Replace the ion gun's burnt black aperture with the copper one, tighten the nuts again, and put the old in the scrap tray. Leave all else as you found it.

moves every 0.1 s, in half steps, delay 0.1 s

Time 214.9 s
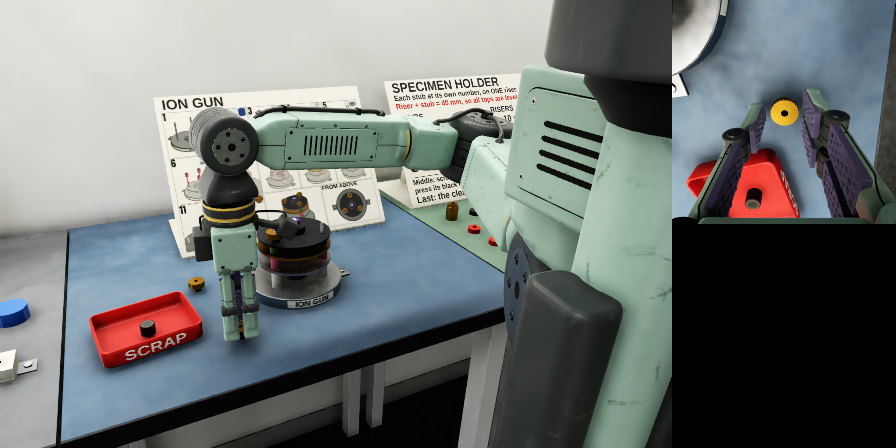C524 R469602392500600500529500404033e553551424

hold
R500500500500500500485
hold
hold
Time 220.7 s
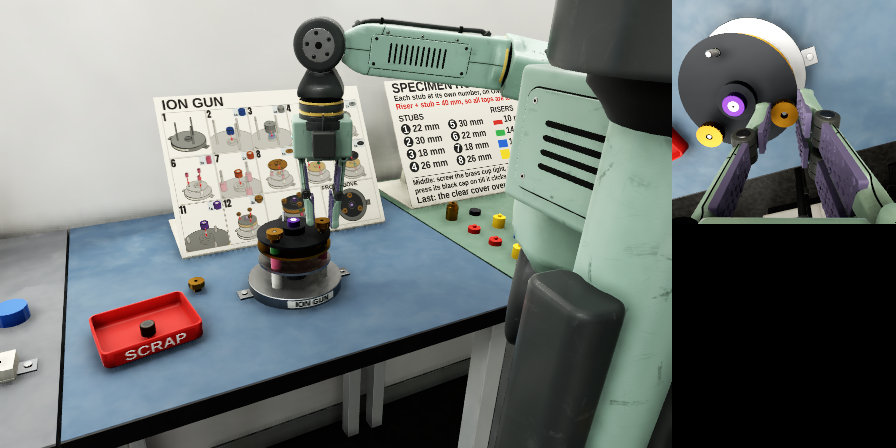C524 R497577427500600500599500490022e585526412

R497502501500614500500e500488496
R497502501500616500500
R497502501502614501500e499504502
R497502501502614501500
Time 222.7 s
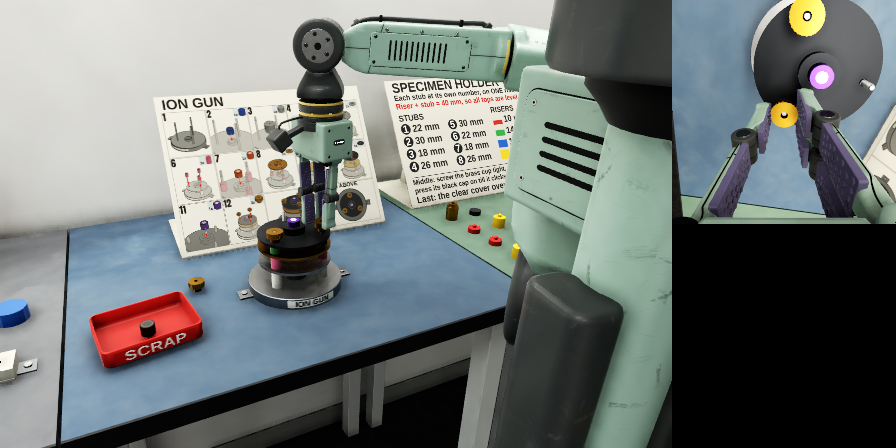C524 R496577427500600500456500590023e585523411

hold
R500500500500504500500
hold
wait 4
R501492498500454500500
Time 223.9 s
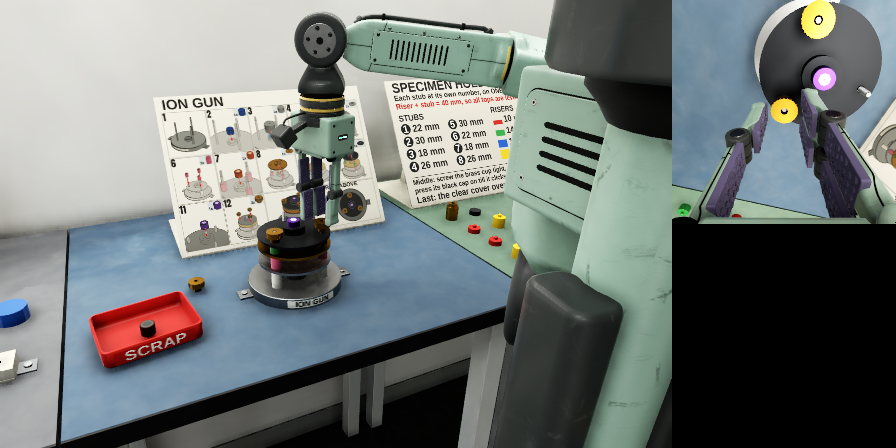C524 R497575427500600500417499556030e585529413

R499500502500384500500e495516507
R499502502501388498500e497504503
R500500500501388498500e496510505
R500498500500386500500e498496499
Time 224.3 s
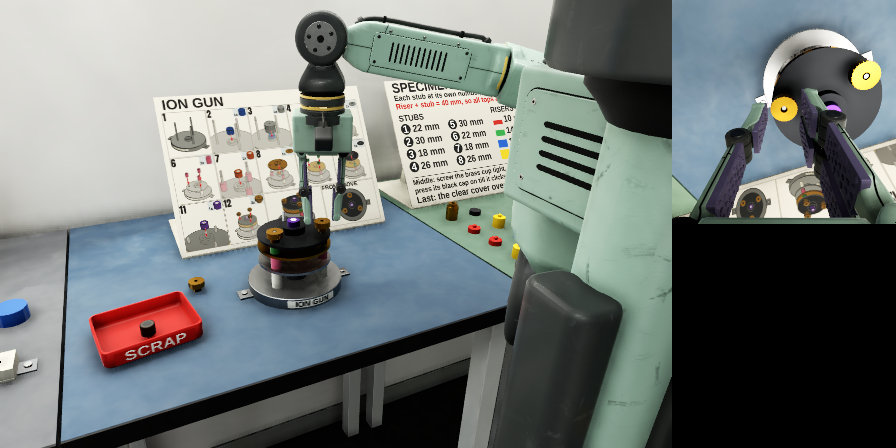C524 R497575427500600500403500477030e584533415

R500500500500386500500e500500500
R500500500500386500500e501494498
R500500500500384500500e497500501
R499500502501384498500e497504503
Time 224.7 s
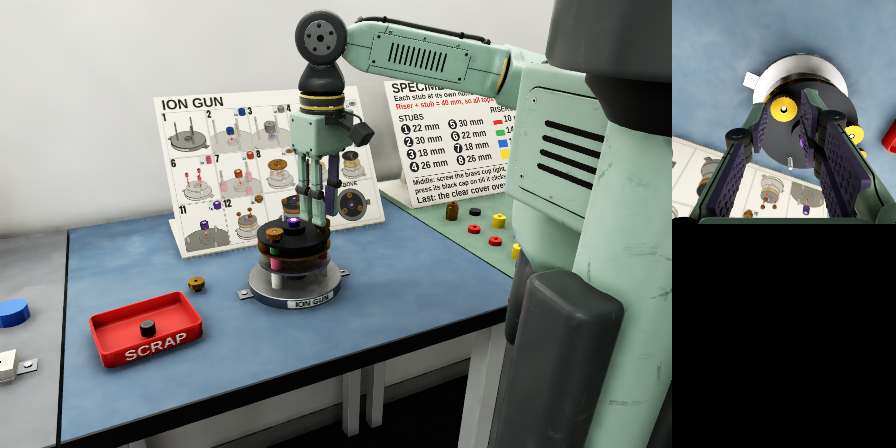C524 R497575427500600500452500412030e584532415

R498500499500386500500e498496499
R498500499500386500500e497502501
R500498500500386500500e501494498
R500500500500384500500e500500500
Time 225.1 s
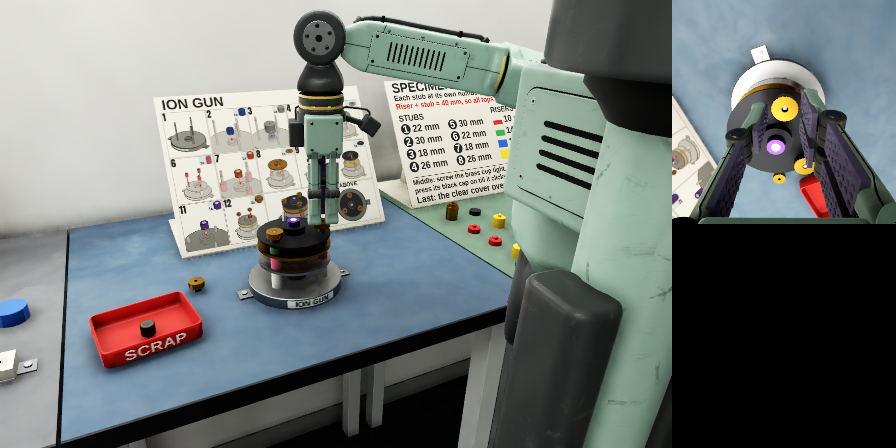C524 R496575427500600500532500405030e584532415

R500500500500384500500e501496498
R498500499500388500500e500500500
R500500500500386500500e499504502
R501500498500386500500e503498499
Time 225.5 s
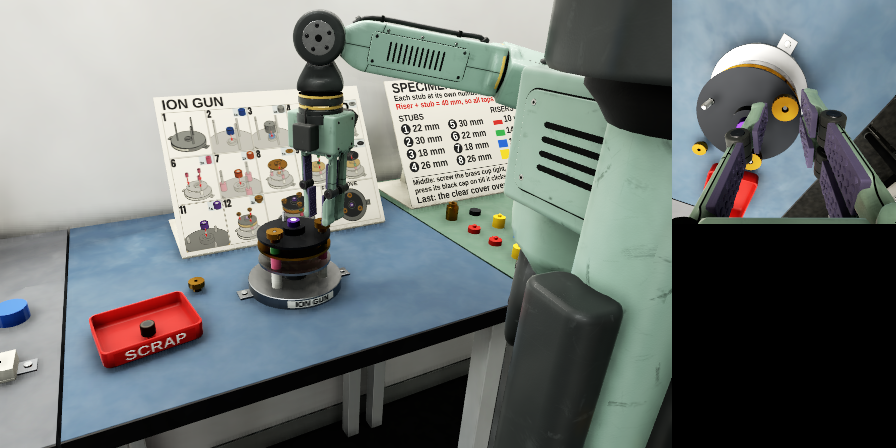C524 R496575427500600500592500461030e584532415

R501500498500384500500e502506501
R500502500500386500500e500502500
R500506500500386500500e502504501
R500510500500388500500e500514504
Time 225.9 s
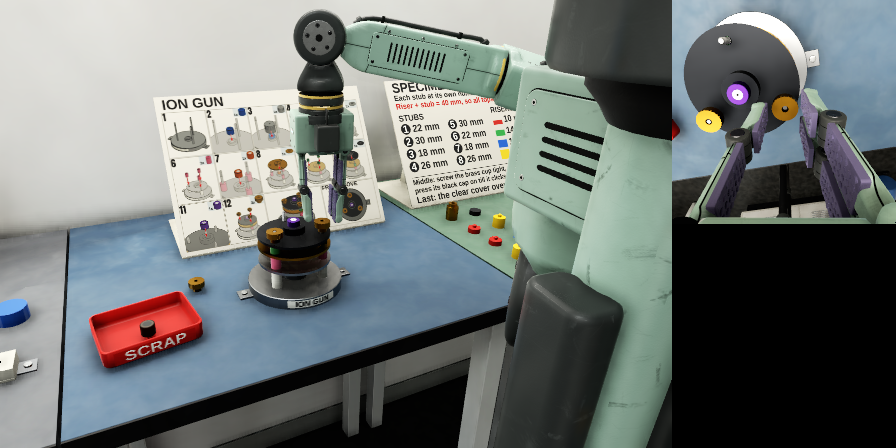C524 R496575427500600500594500533030e584533415

R501514498500392500488e498534510
R500510500500432500500e499524506
R500504500500474500500e499508502
hold
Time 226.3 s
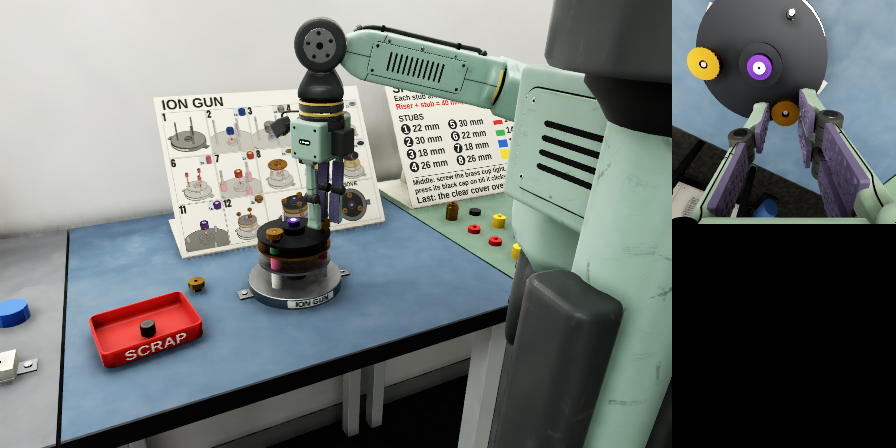C524 R497577427500600500549500587023e584537416

hold
hold
R498500499500544500500
R497500501500586500500e503474493
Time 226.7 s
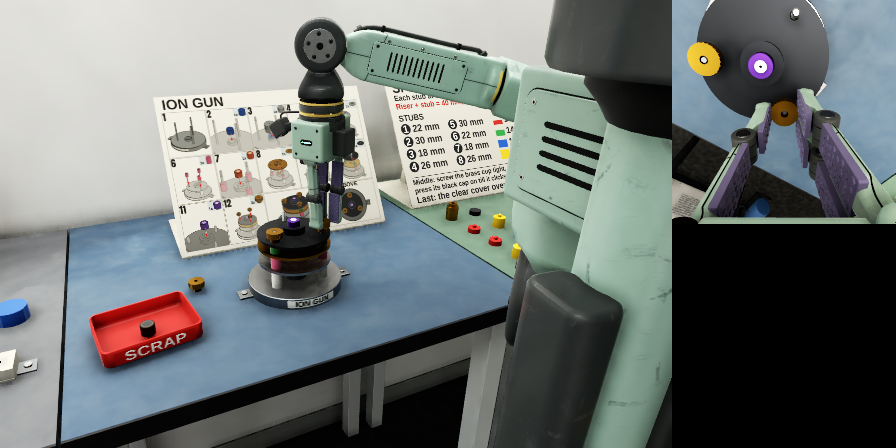C524 R497577427500600500551500586022e584536416

R497500501500608500500
R499500502500608500500e505464487
R499500502500606500500
R499500502502608501500e504460484
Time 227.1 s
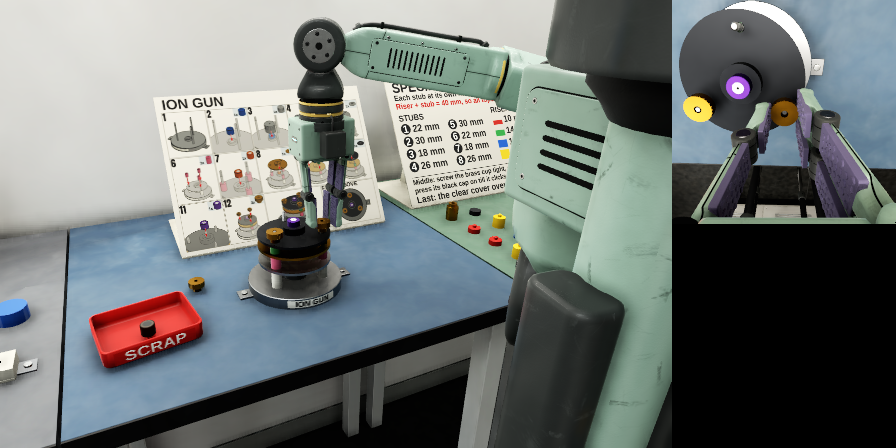C524 R496577427500600500596500527022e585530414

R499500502502606501500
R499500502500606500500
R499500502500604500500e499492497
R499500502500606500500
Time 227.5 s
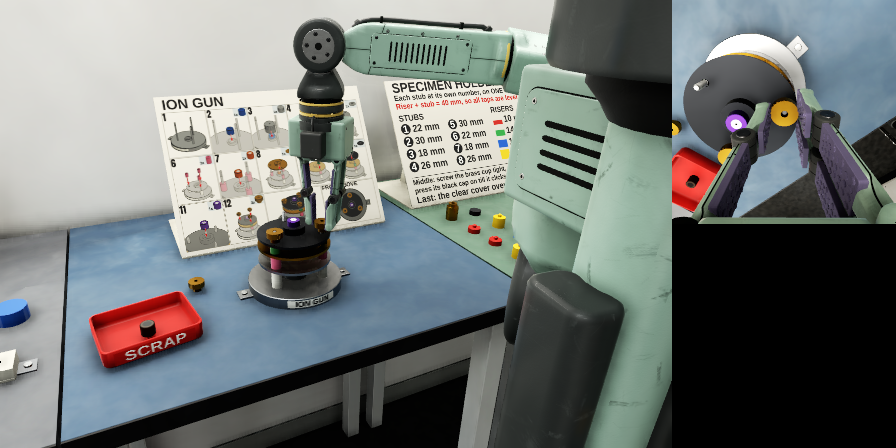C524 R496577427500600500588500452022e585524411

R499500502500608500500e501506503
R499500502500606500500
R500500500500606500500e501508503
R502500501500606500500
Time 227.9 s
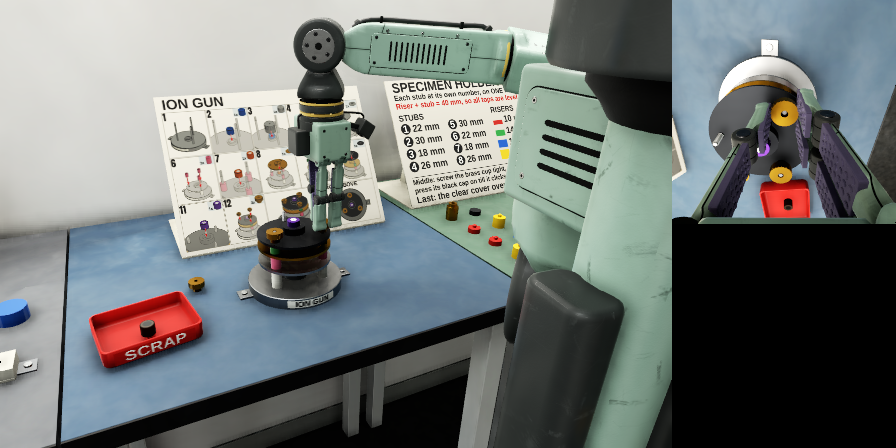C524 R497577427500600500530500404022e585524412

R502500501500608500500e500502500
R502500501500608500500e500502500
R500500500500606500500
R500500500500606500500e499502502
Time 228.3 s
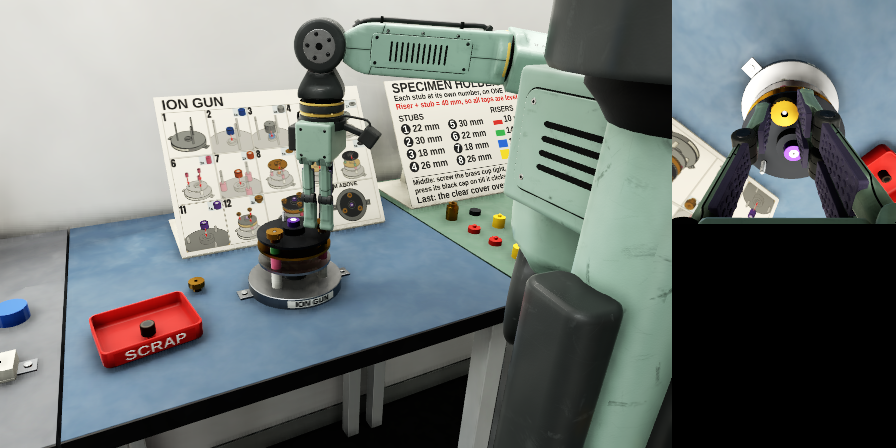C524 R497578427500600500453500412022e585524411

R500500500500604500500
R500500500500604500500e501506503
R501502498500608500500
R501502498500604500500e500502500
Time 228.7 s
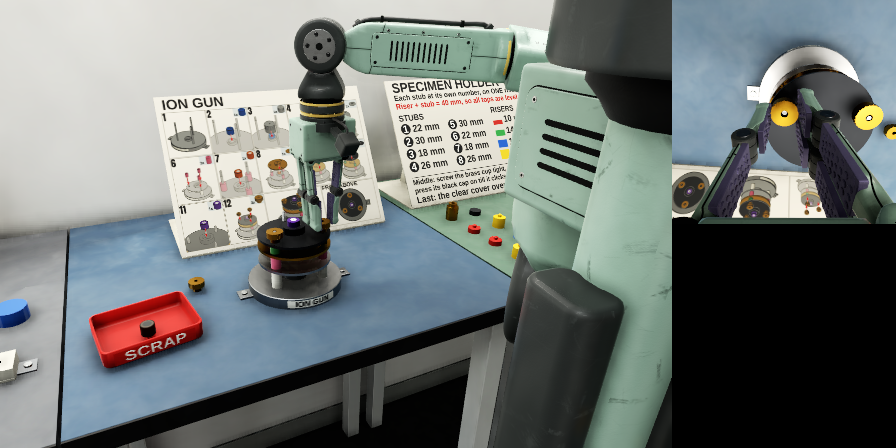C524 R497578427500600500405500469022e586524411

R501502498500606500500e500502500
R500502500500606500500e500500500
R500502500500604500500e499502502
R500502500500606500500
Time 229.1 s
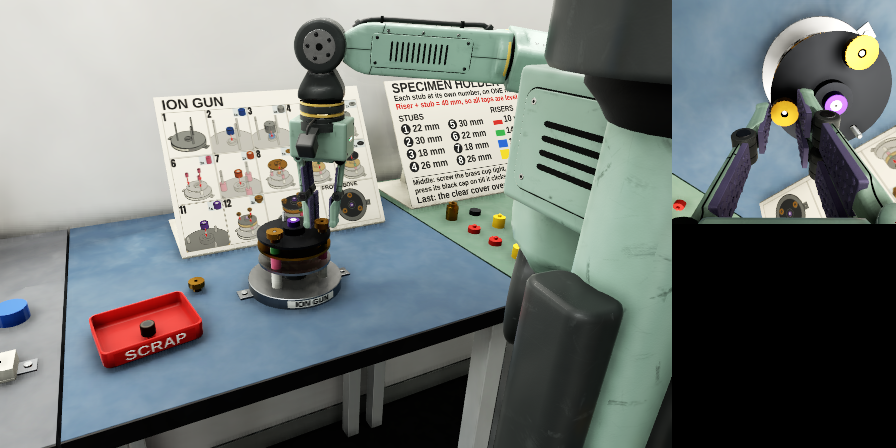C524 R497578427500600500411500545022e585524411

R498502499500606500500e501496498
R498502499500600500510e500502500
R498502499500562500508
R500500500500526500500
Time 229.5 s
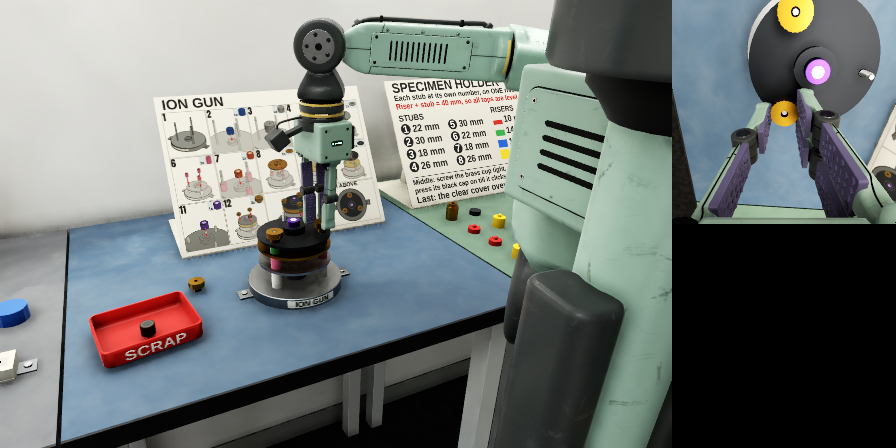C524 R497578427500600500463500593026e585523411

hold
hold
hold
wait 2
R500494500500454500500
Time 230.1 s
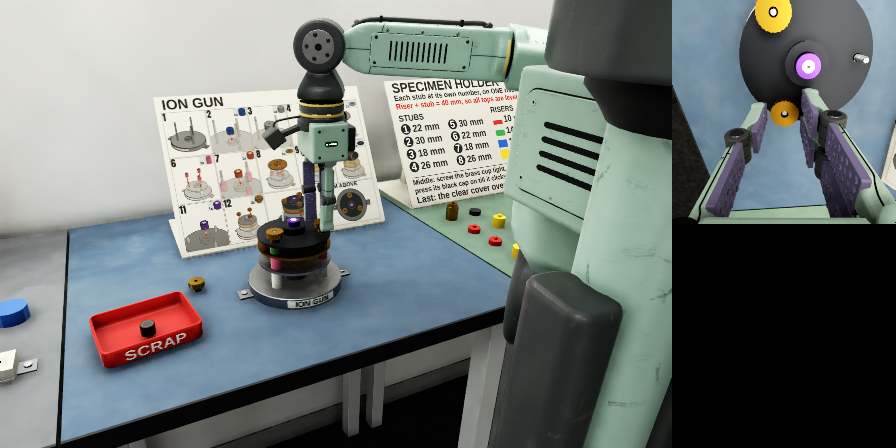C524 R497578427500600500467500594031e585523411

R500486500500406500500
R500488500500386500500e496536516
R500492500500384500500e496534514
R500496500500386500500e495534513
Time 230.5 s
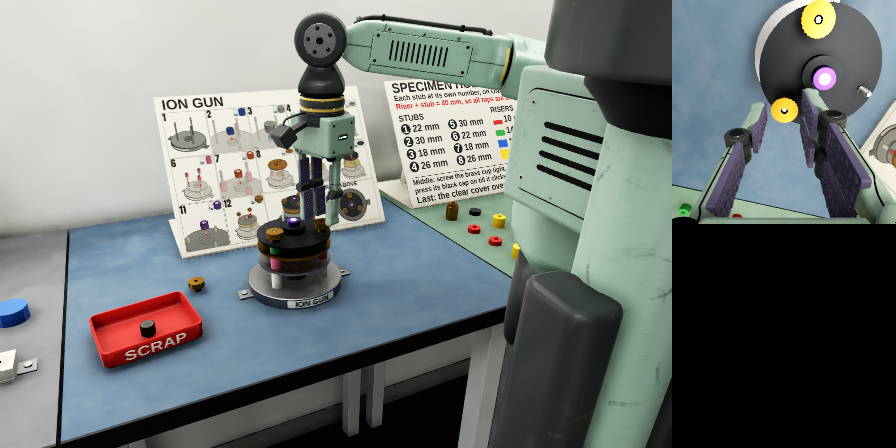C524 R497575427500600500417500556031e585530414

R500500500500386500500e498510504
R499500502500388500500e497500501
R500500500501386498500e498494499
R500500500500386500500e498496499
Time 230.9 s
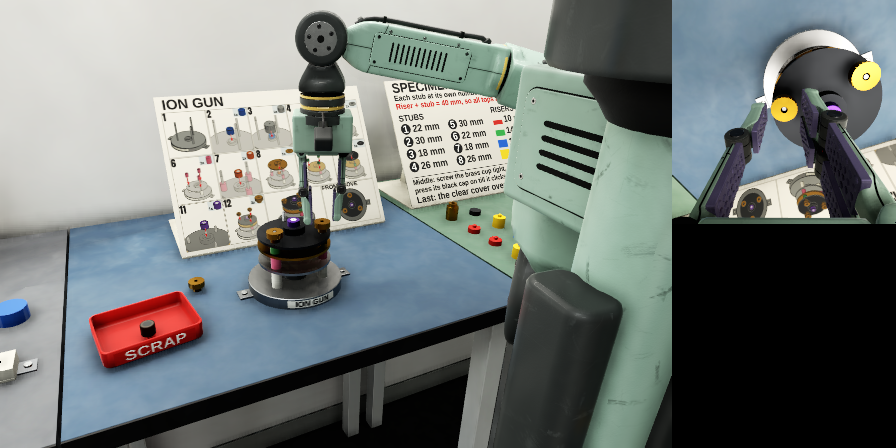C524 R497575427500600500403500477031e584532415

R500500500500386500500e500500500
R499500502500388500500e501494498
R499500502500388500500
R500498500500384500500e498496499
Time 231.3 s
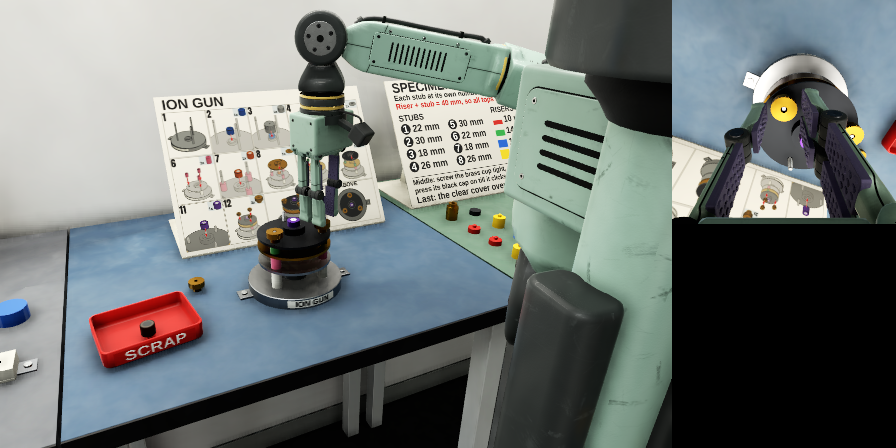C524 R497575427500600500452500412031e584533415

R498500499500386500500e501494498
R500500500502388501500e499506502
R498500499500386500500e499504502
R500500500500386500500e497506503
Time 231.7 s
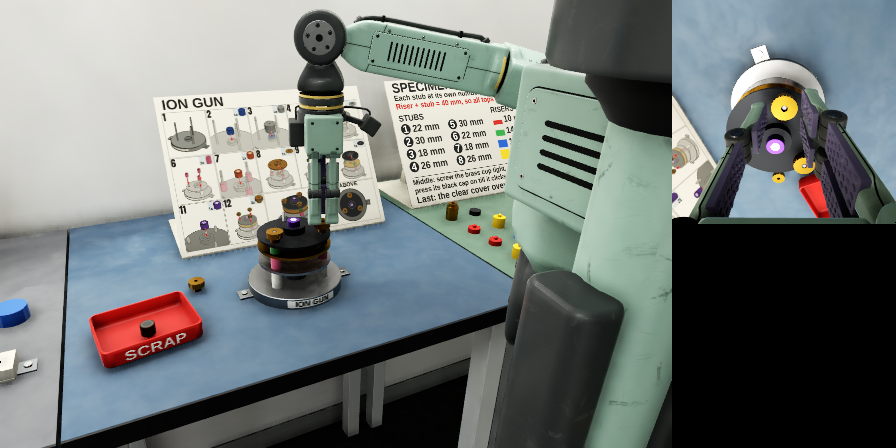C524 R496575427500600500523500403031e584533415

R500500500500388500500e502490496
R500500500500388500500e500500500
R500500500502388501500e501496498
R499500497500384500500e500498500
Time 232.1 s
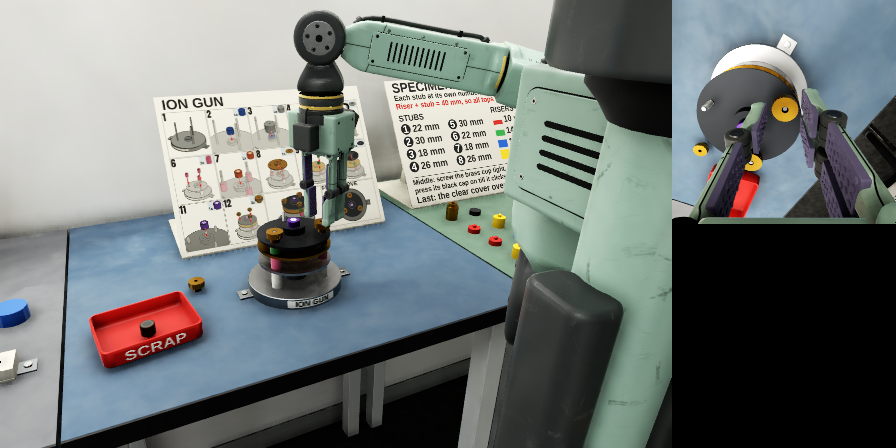C524 R496575427500600500592500461031e584532415

R501500498501388498500e499504502
R500502500500384500500e501496498
R500506500500384500500
R500508500500386500500e499528508
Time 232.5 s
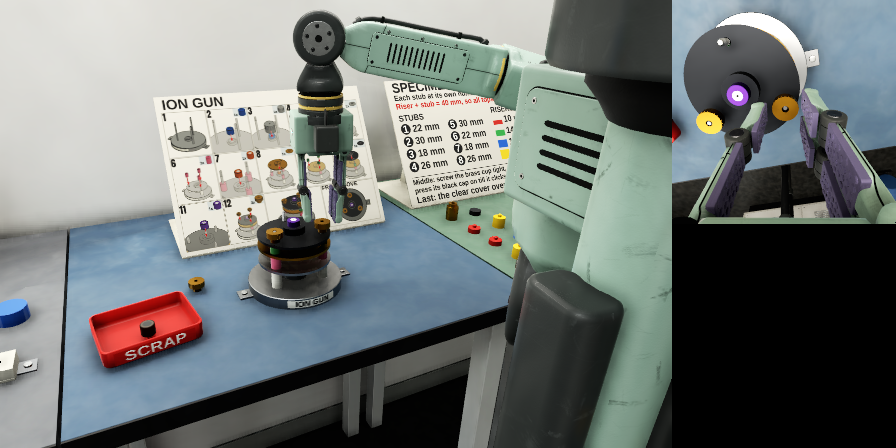C524 R496575427500600500591500542031e584533415

R500514500500392500488e498536510
R500512500500430500500
R501504498500474500500
hold
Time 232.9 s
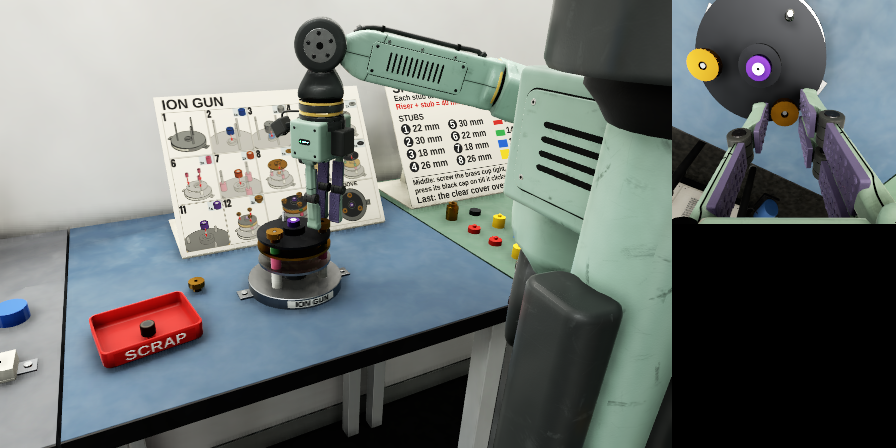C524 R496577427500600500550500587023e584538416

hold
R500500500
R500500500500502500494
hold
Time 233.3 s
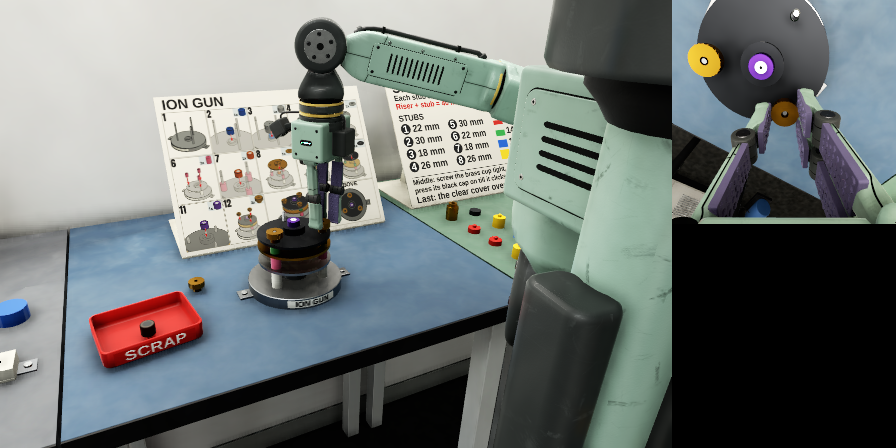C524 R496577427500600500549500587023e584538416

hold
R500500500500546500500e509450484
R500500500500592500500e509432478
R500500500500612500500
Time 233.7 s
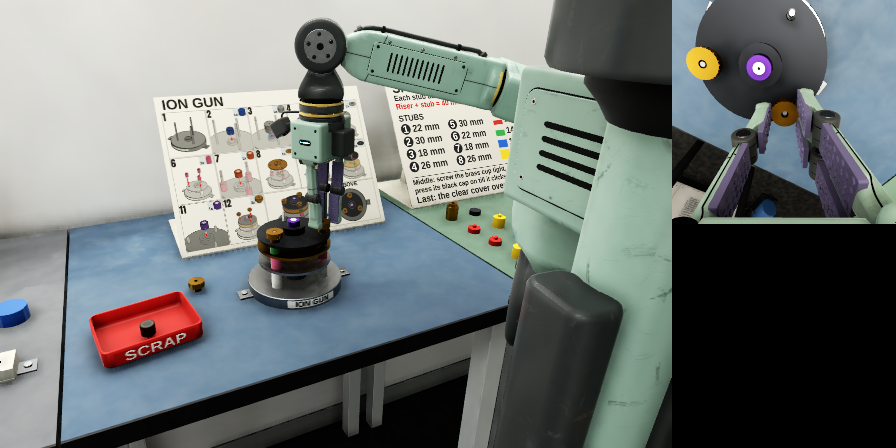C524 R496577427500600500567500574022e585531414

R500500500500614500500
R500500500500614500500
R500500500500614500500e499466487
R500500500500614500500e500474489
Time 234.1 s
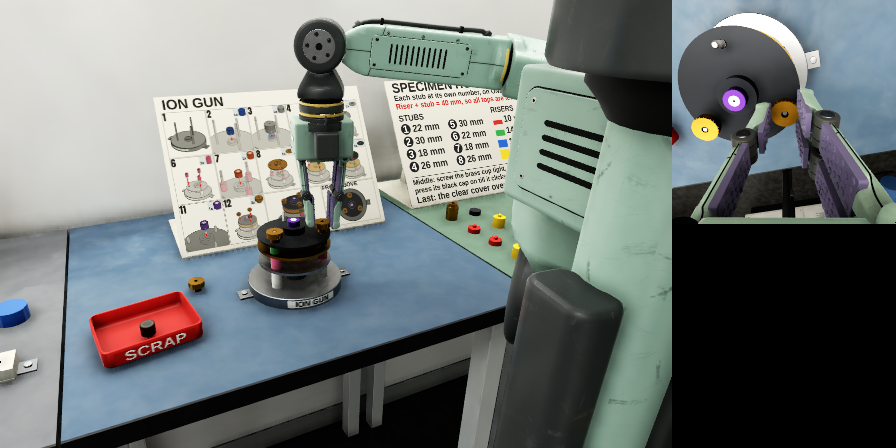C524 R496578427500600500599500511022e585526412

R500500500500614500500e499504502
R500500500500614500500
R500500500500614500500e500510504
R500500500499614502500
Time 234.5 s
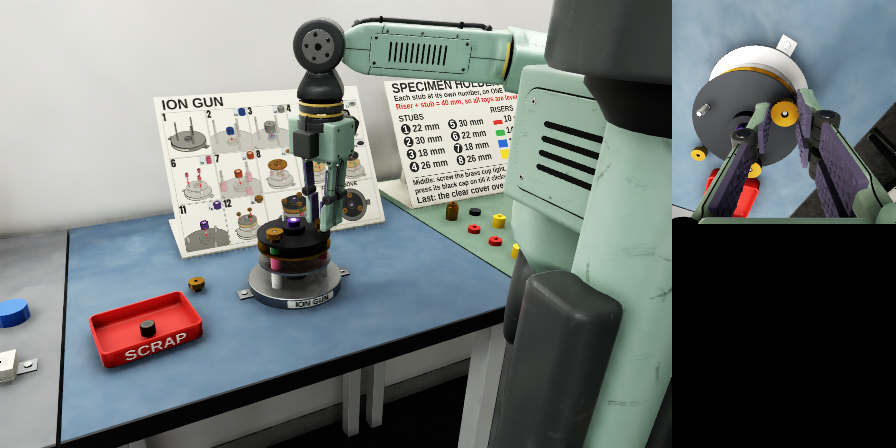C524 R497578427500600501567500426022e585524412

R500500500499614502500e503500499
R500500500500616500500e501496498
R500500500500616500500e499504502
R500500500500616500500e500500500
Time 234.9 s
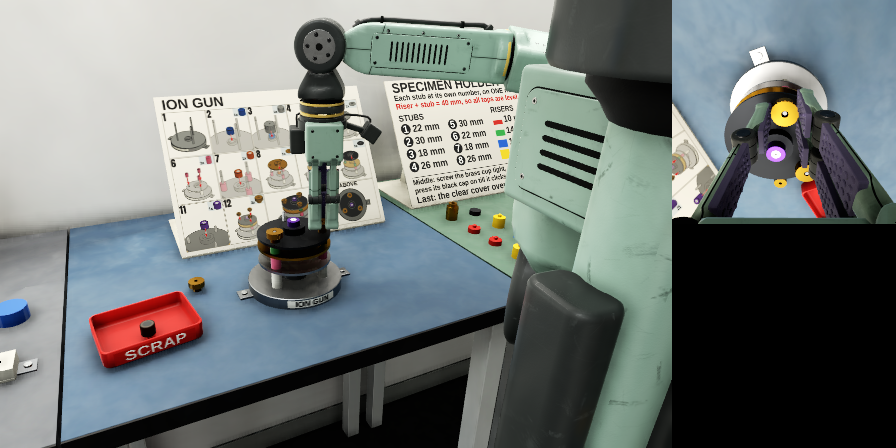C524 R497578427500600500490500400022e585524411

R500500500500614500500e501494498
R500500500500616500500e502502501
R500500500500614500500
R500500500500614500500e502506501
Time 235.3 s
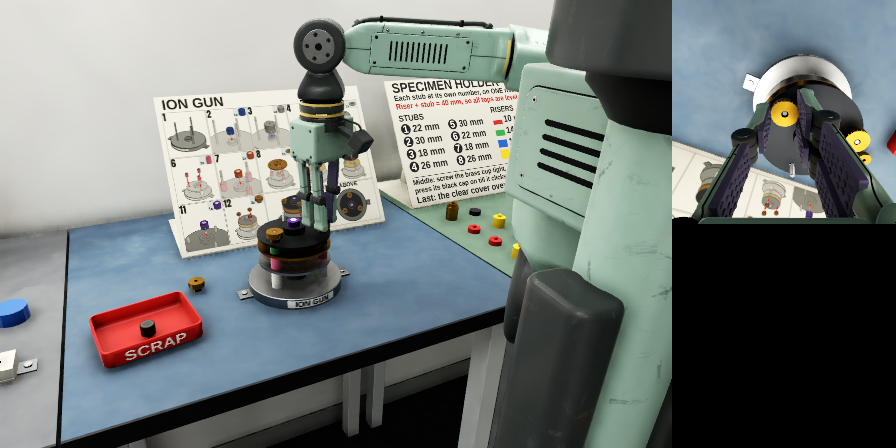C524 R497578427500600500420500440022e585524411

R500500500500614500500
R500500500500616500500e502504501
R500500500502616501500
R498500499502614501500e501506503
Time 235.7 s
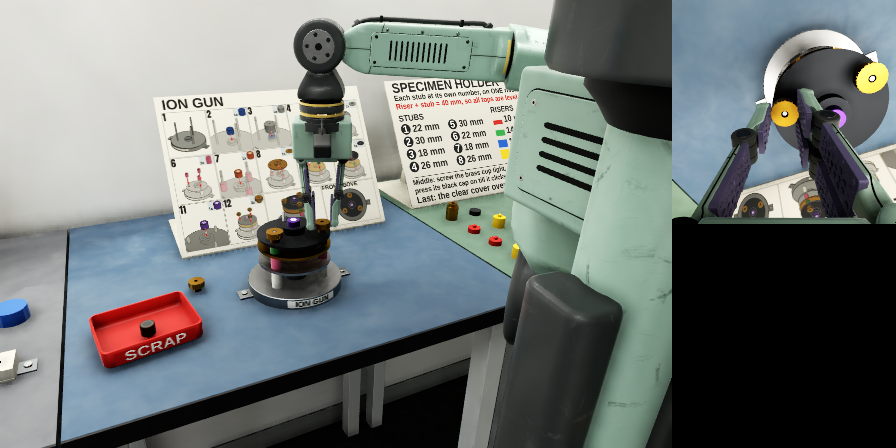C524 R497578427500600500402500520022e585523411

R498500499500614500500
R500500500500614500500e502490496
R500500500500606500510e503500499
R500500500500568500508
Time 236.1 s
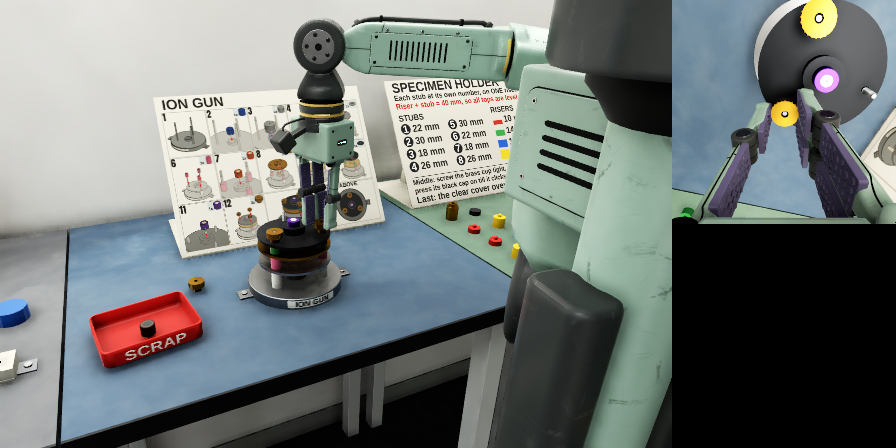C524 R497578427500600500448500586023e585523411

hold
R500500500502504501500
hold
R500500500500500500500
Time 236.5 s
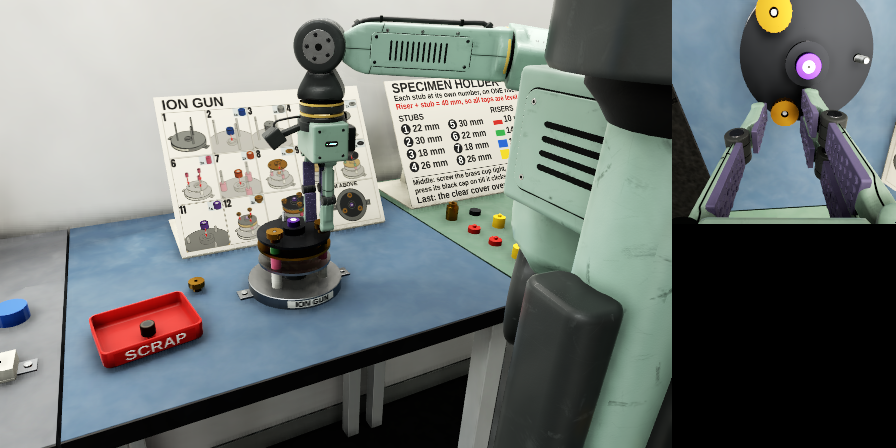C524 R497578427500600500467500594031e586523411

hold
hold
hold
R500492500500454500500
R500486500500408500500
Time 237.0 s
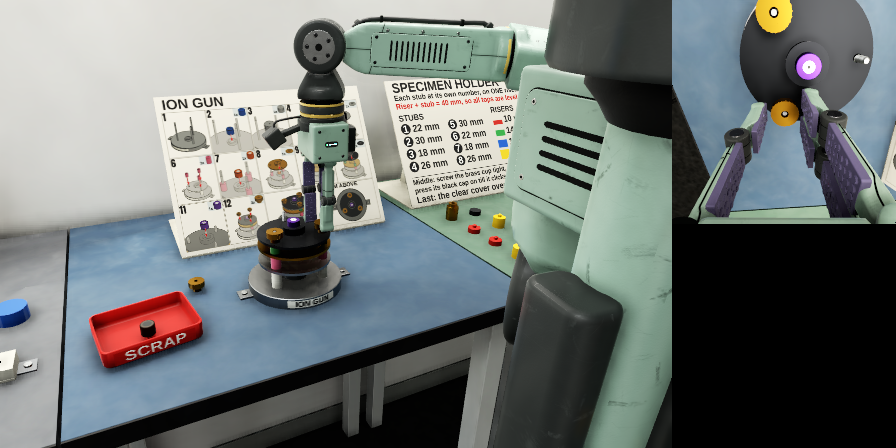C524 R497578427500600500467500594031e585523411

R500488500500388500500
R500494500500384500500e494536515
R500498500500386500500
R502500501501388498500e497504503
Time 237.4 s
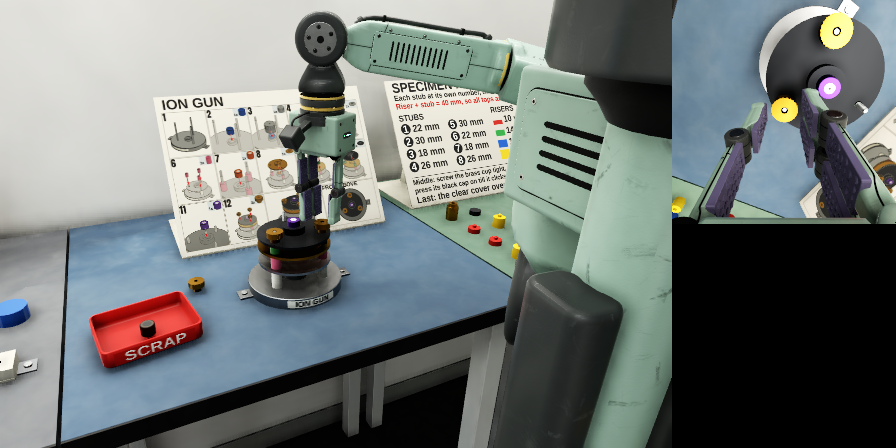C524 R497575427500600500407500537031e585533415

R499500502501388498500e497498501
R500500500500384500500e499492497
R500500500500388500500e501496498
R501500503500388500500e499504502
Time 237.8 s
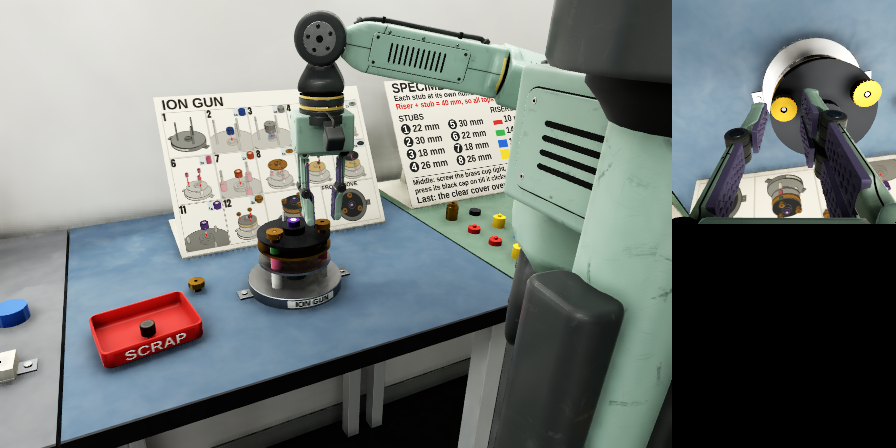C524 R497575427500600500410500457031e585532414

R498500499500386500500e500498500
R498500499500384500500e497506503
R500500500500388500500e500500500
R499500502500386500500e500500500
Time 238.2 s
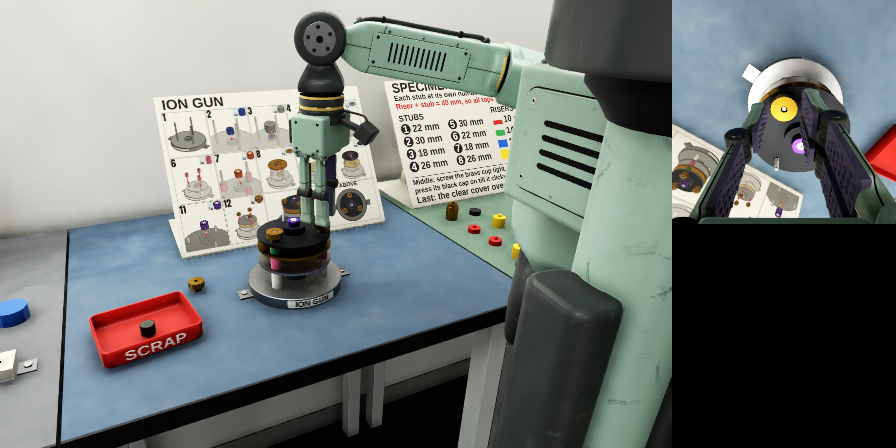C524 R496575427500600500471500404031e584533415

R500500500500386500500e500500500
R498500499500386500500e501494498
R500500500500384500500e499504502
R500500500500386500500e501496498
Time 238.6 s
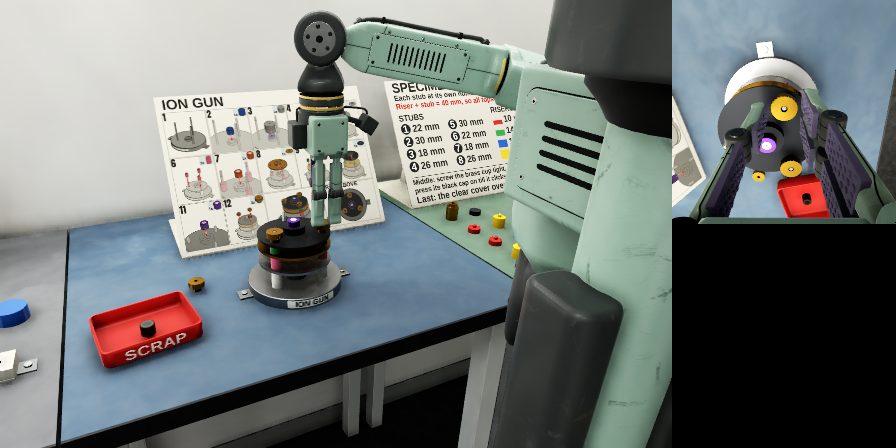C524 R496575427500600500552500415031e584532415

R498500499500388500500e500500500
R500500500502386501500e501496498
R501500498500386500500e503498499
R501500498500384500500e499504502
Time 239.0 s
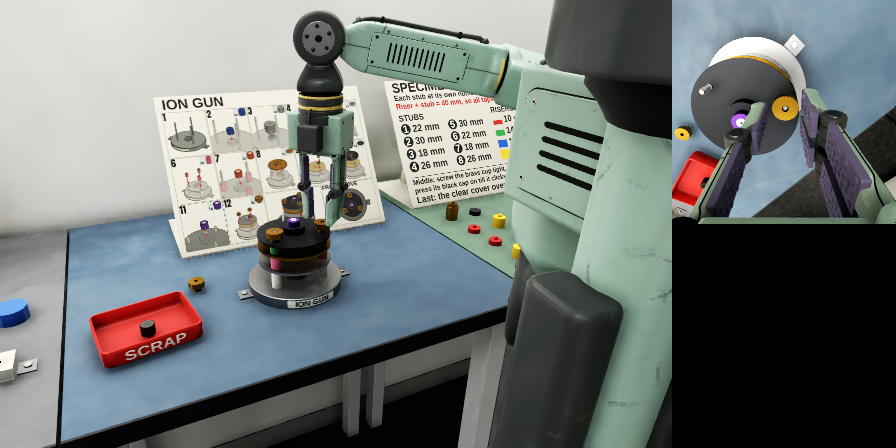C524 R496575427500600500595500470031e584532415

R498502499500384500500e500500500
R500506500500386500500e499508502
R502510501500388500500
R500514500500394500488e497538512
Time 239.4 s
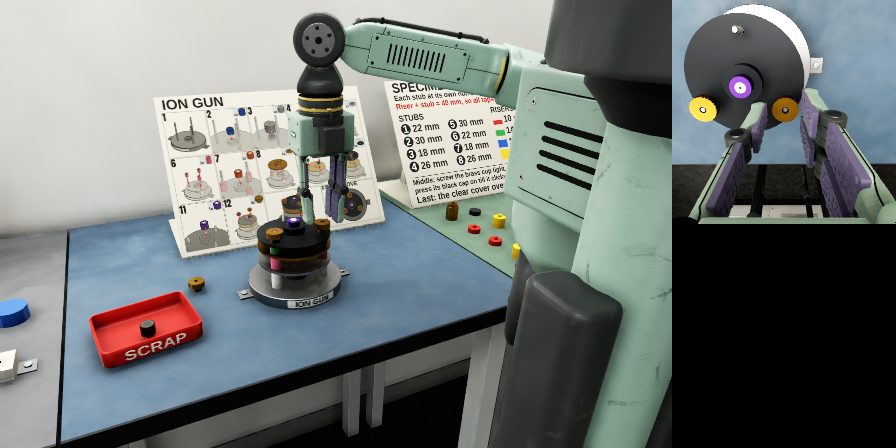C524 R496576427500600500580500559031e584535415

R500512500500430500500
R501504498500472500500
hold
hold
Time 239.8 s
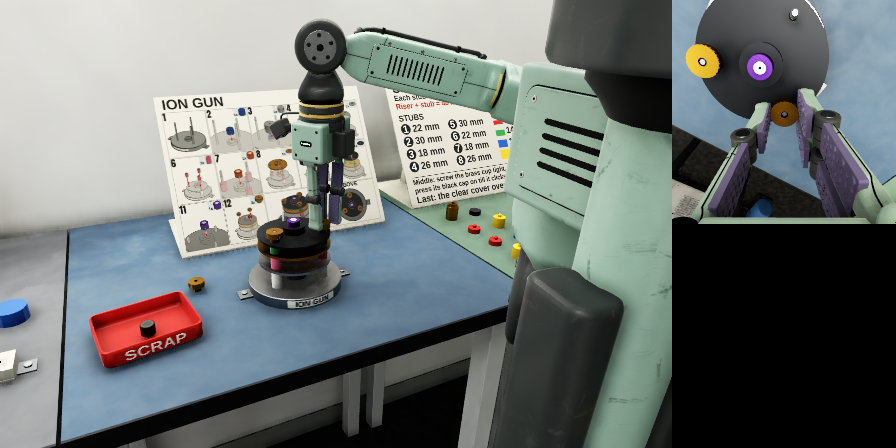C524 R496578427500600500549500587023e584538416

hold
R501500498500502500495
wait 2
R498500499500546500500e500484496
R498500499498594499500
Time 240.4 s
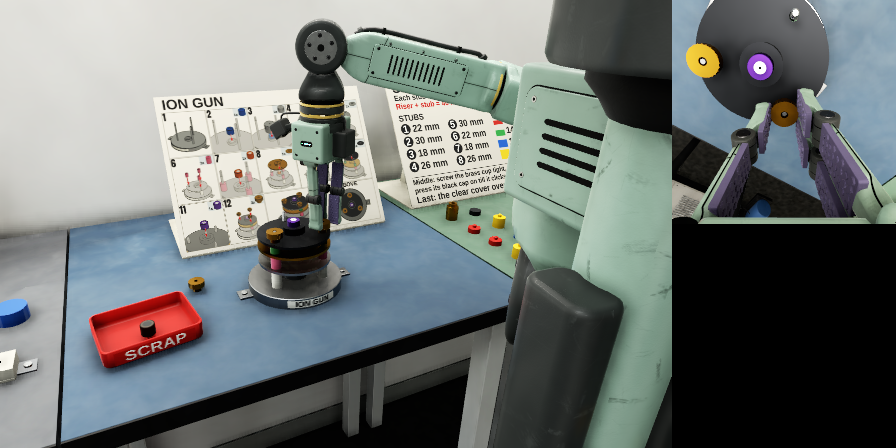C524 R496578427500600500552500585022e584537416

R498500499500614500500e505464489
R498500499500614500500
R500500500500614500500e504460486
R500500500500614500500
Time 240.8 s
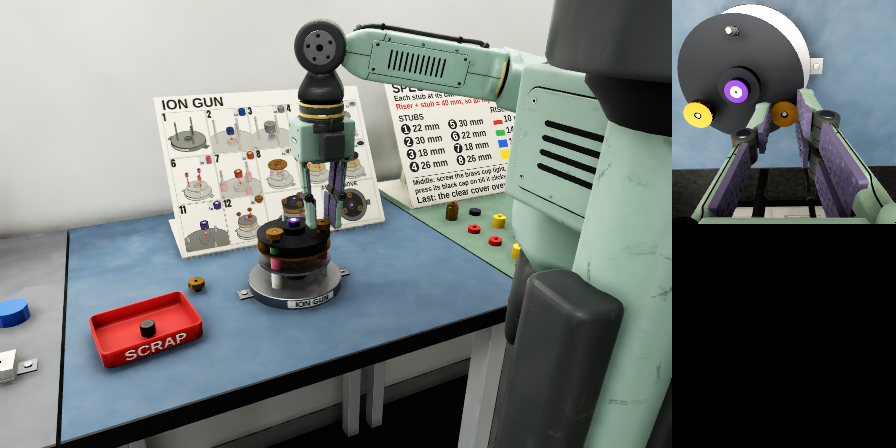C524 R496578427500600500598500521022e585530414

R500500500500614500500e503458484
R498500499500614500500e499476491
R498500499500614500500
R500500500500612500500e502492496
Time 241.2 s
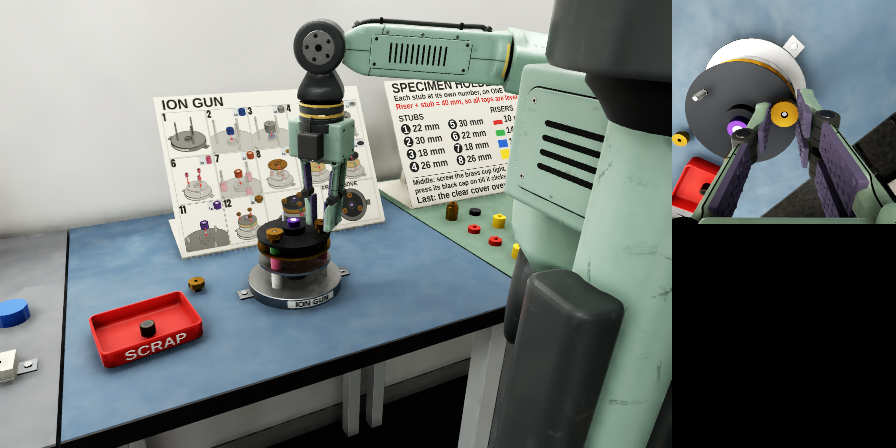C524 R497578427500600500581500441022e585524411

R500500500500614500500e501506503
R500498500500614500500
R500498500500614500500e499504502
R500498500500614500500
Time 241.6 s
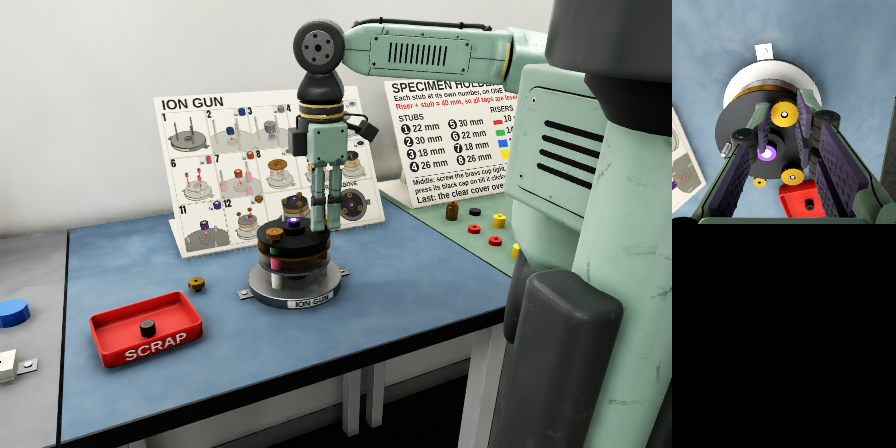C524 R497578427500600500511500401022e585524411

R500498500499614502500e502504501
R500498500502612501500
R500498500500614500500e501508503
R500498500500614500500
